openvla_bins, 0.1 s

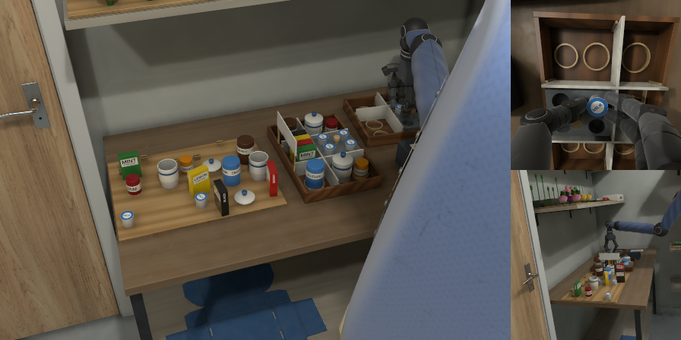R 472 -206 1757, 2 77 64, -16 -63 76, 27, tips 0 -26 175, 15 23 177, -15 24 177. Base. Camera 1021, -2 -78 -63

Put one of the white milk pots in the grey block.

127 127 127 128 128 128 66 128 126 128 128 131 128 128 130 128 128 128 128
